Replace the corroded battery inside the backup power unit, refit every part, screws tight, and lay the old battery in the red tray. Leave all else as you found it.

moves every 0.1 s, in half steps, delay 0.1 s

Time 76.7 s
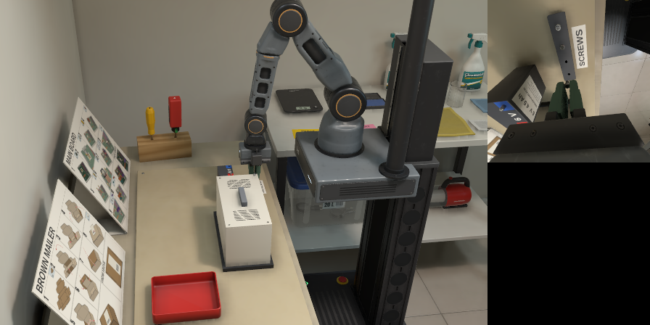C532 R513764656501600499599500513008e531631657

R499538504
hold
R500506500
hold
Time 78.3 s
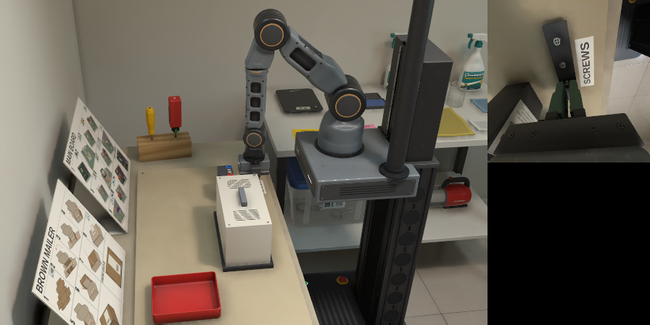C532 R513775658500600500599500513008e521640658

R500506500
hold
hold
R500504500
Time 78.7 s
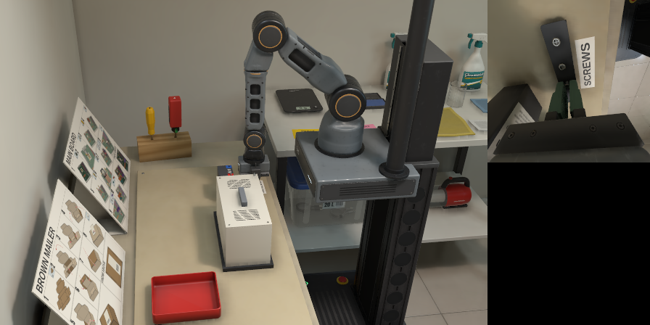C532 R513776658500600500599500513008e520641658

R500508500500500500512
hold
hold
hold
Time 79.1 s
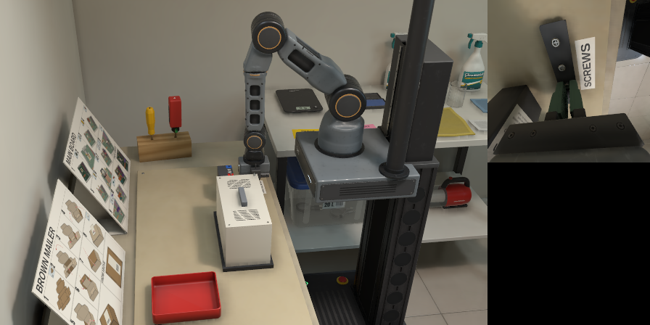C532 R513776658500600500599500513008e519642657

hold
hold
R501498501
R501488501
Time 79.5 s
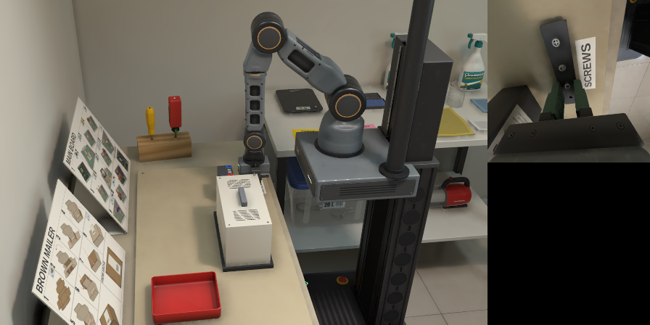C532 R513776658500600500599500514020e519642658

R499472499
R499446487
R500424472
R501410455
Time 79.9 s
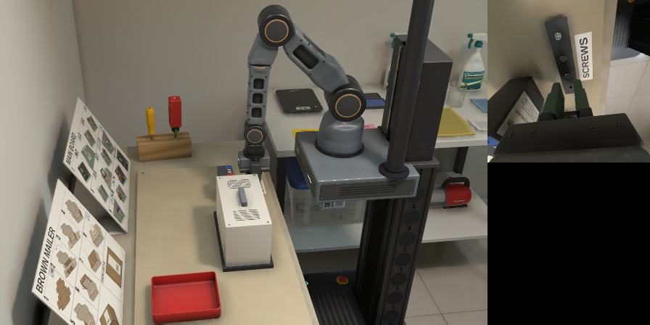C532 R512769656500600500599500513020e524637657

R501406441
R500404434499500499500
R500406431
R498416429
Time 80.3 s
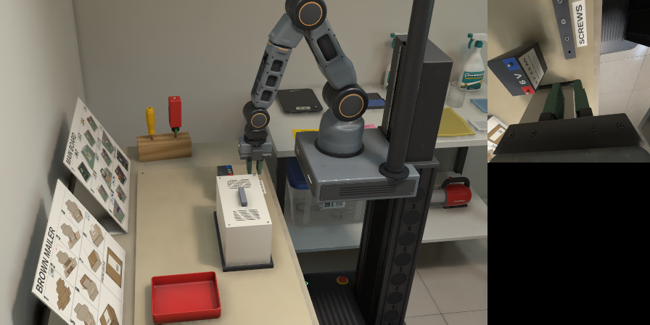C532 R512746642500600500599500514020e549620651

R497428425
R497454422
R498482426
R498504446
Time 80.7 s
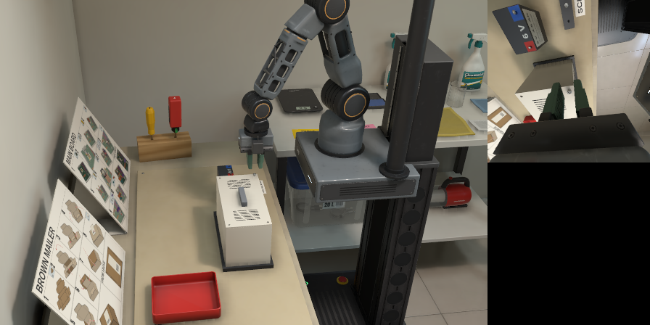C532 R512736627500600501599500513020e557618648

R498512469
R500508489497500500500
R500504497
hold
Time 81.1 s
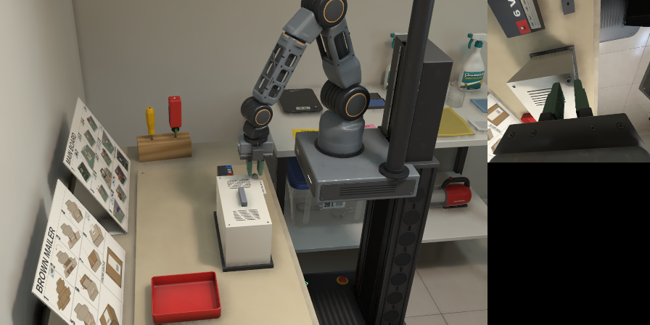C532 R512738623500600500599500513020e556619646

hold
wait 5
R503508497
R504516496
R503516497
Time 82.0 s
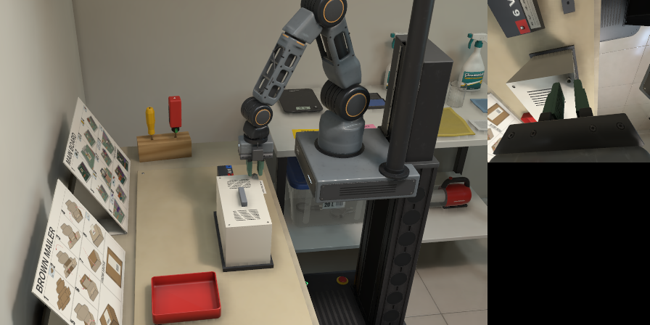C532 R512738623500600499599500513020e555619646

R501512499
R500508500
R500506500
R500504500
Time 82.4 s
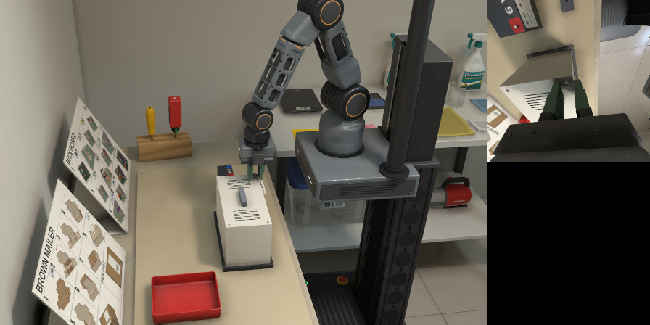C532 R512741623500600500599500513020e553620645

hold
hold
R500498500500500500480
hold
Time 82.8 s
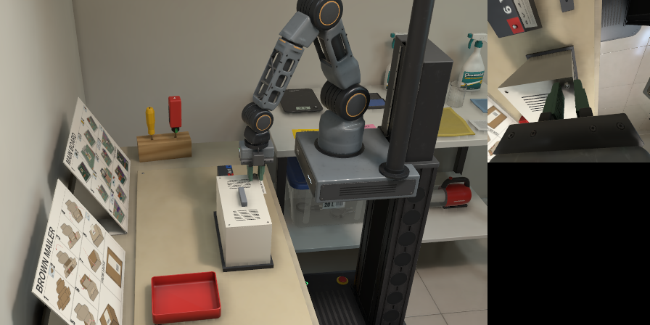C532 R512742623500600500599500513020e553620644

hold
hold
hold
hold
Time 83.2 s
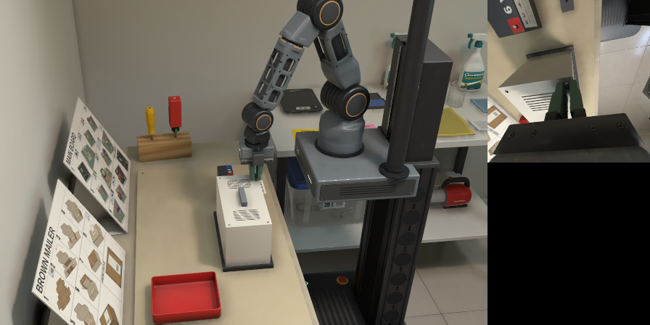C532 R512742623500600500599500513008e553620644

hold
R500498500
R500496500
R500492500
R500490500
hold
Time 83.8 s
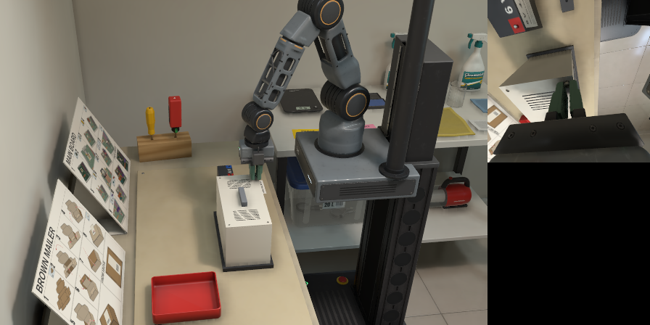C532 R512740623500600499599500513008e554620645

hold
hold
R500488503
R500476508
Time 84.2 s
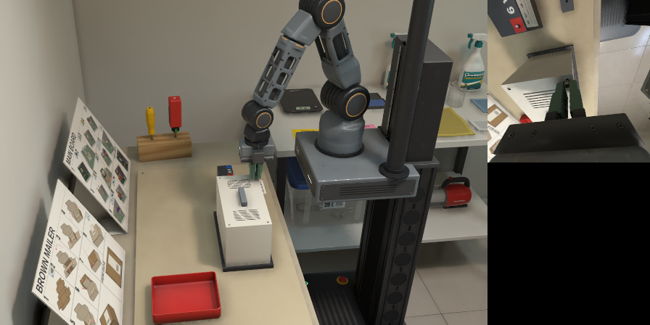C532 R512739623500600500599500513008e555619646

R501472530
R503482552
R503506569
R503532575
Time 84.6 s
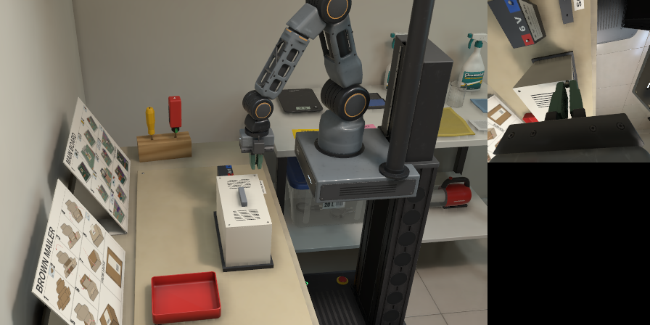C532 R513735630500600499599500513008e559617650

R502566568503500500500
R501592555
R501606550
R501606547
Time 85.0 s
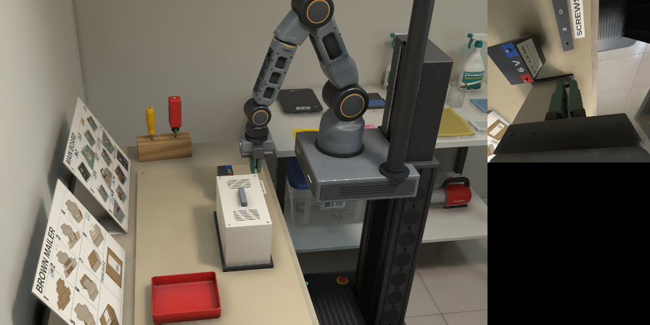C532 R513750643501600500599500514008e548621651

R502600537
R502586523
R503562511
R501536504
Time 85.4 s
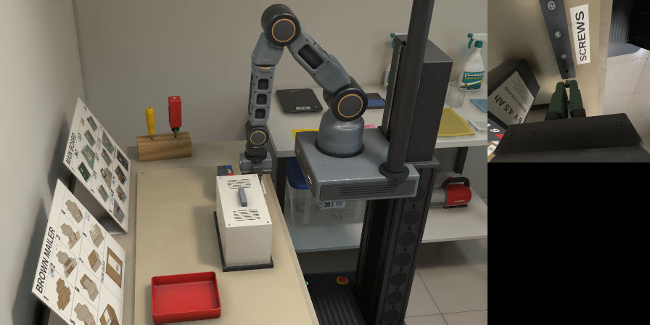C532 R514771650500600500599500514008e525637651

R501516501
R500506500
hold
hold
hold
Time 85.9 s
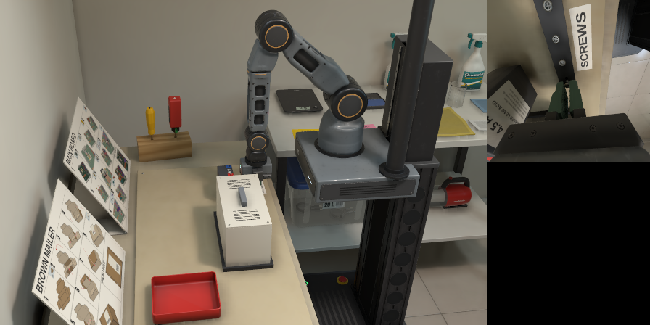C532 R514773650500600500599500514008e523639651

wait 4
R499502501
R497504500
R497506500
R500508500
R501510501
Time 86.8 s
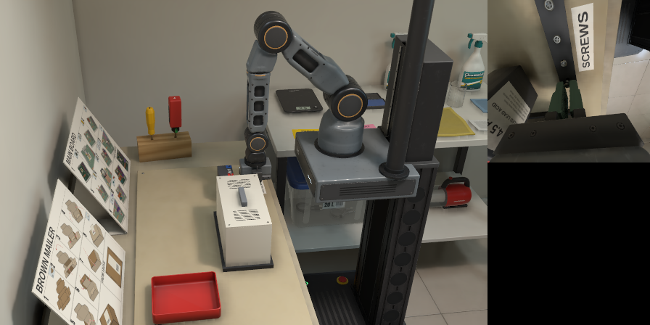C532 R513774650500600500599500514008e522640651

R500510500
R500506500
hold
hold
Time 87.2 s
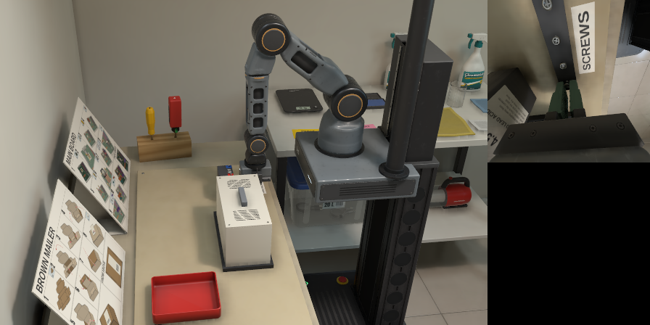C532 R514775650500600500599500514008e521641651

hold
R500504500
R500506500500500500512
R499506501
hold
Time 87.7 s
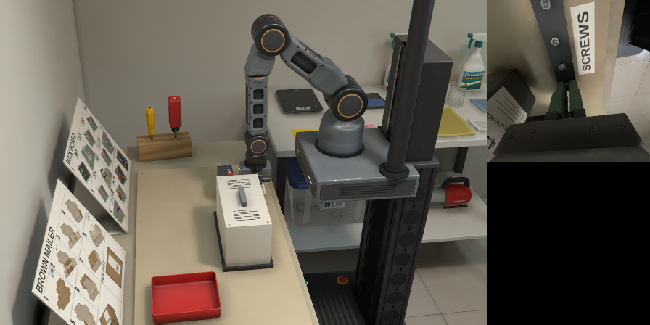C532 R514776650500600500599500514008e520642651

hold
hold
hold
R501498499
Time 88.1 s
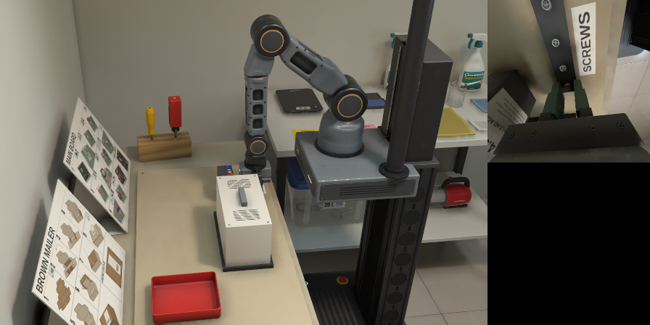C532 R513777650500600500599500514020e520642651

R500488500
R500474500
R500450500
R501428499
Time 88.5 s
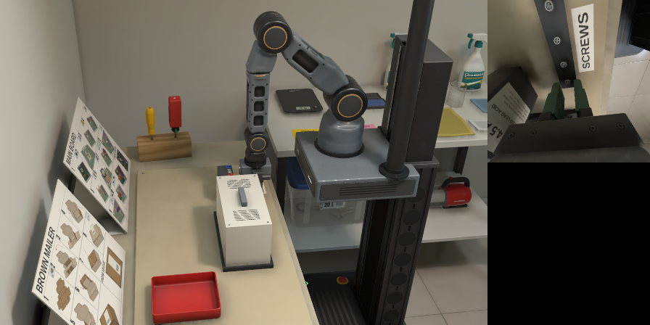C532 R513773650500600500599500514020e522640651

R500406500
R501396499
R499392493
R497396483500500500512
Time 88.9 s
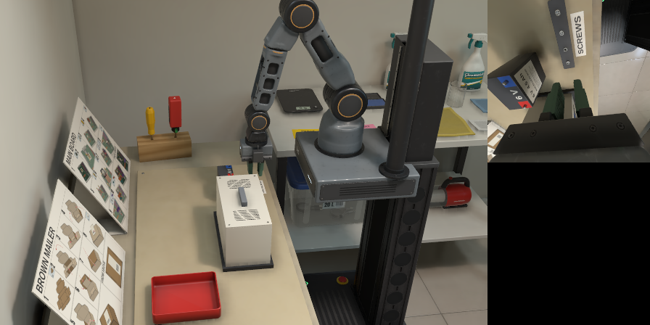C532 R513750650500600500599500514020e546622654

R494406462
R490424438499500499500
R483450413
R479474398
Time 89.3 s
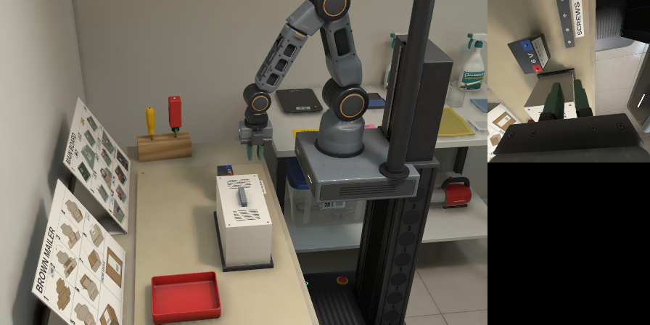C532 R511734638499600500599501514026e561616653

R479490389
R479498389
R480500388
R480502391
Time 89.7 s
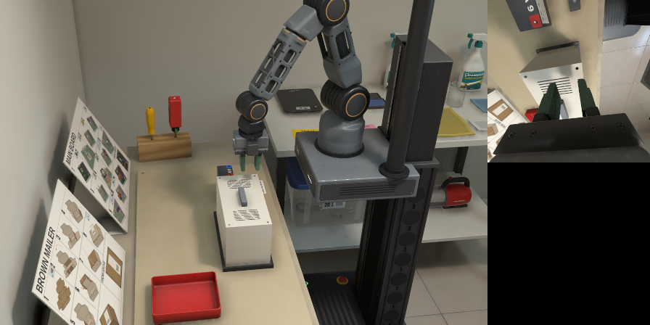C532 R507733619500600501599500514032e557618647

R482502398
R484502412
R488502439
R492502460
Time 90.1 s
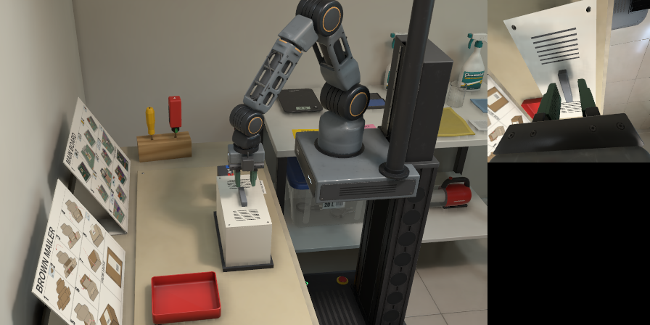C532 R504733599500600501599500514032e552622637

R496502482
hold
R500500500
hold
hold
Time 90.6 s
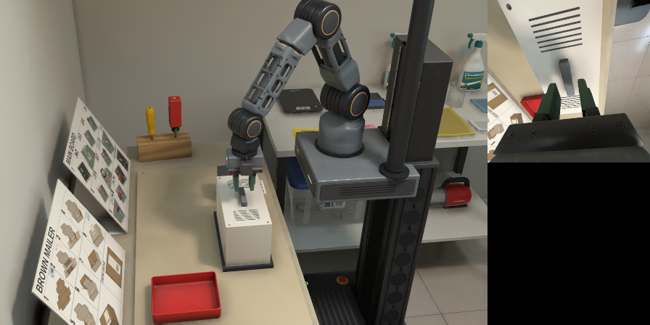C532 R503733596500600500599500514032e550624635

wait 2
R499508501
R497518500
R497530500
R497536500
R500532500
